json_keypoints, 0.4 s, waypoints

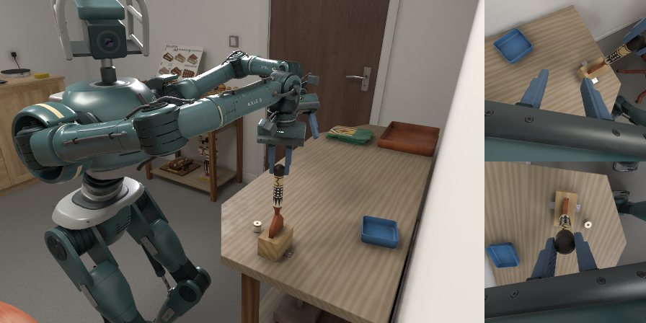R 496 67 252, 0 1 -100, -97 -22 0, 27. L 513 243 288, 44 -47 -77, -73 -68 0, 49. Base. Camera 738 -661 608, -39 83 -40, 90 43 1
{"right": {"points": [496.1, 65.6, 372.1, 518.5, 72.0, 252.1, 473.0, 61.6, 252.1]}, "left": {"points": [460.7, 298.7, 380.7, 488.0, 219.2, 288.4, 538.1, 266.0, 288.3]}, "base": [0.0, 0.0, 0.000]}

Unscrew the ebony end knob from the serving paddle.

{"right": {"points": [496.1, 66.2, 372.1, 503.4, 83.5, 252.2, 487.5, 50.3, 252.1]}, "left": {"points": [460.6, 298.8, 381.2, 487.9, 219.3, 289.0, 538.0, 266.1, 288.9]}, "base": [-0.1, 0.0, 0.000]}
